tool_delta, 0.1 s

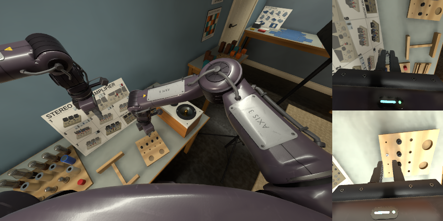R -106 596 302, 1 100 -1, 55 -1 -84, 21. L -309 415 301, 0 100 0, 55 0 -84, 8. Base. Head 0 52. Camera 1507, 0 79 61, 100 0 0

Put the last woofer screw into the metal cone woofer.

R501500525501500500500 L501500500500500500492 B500500500 E499500
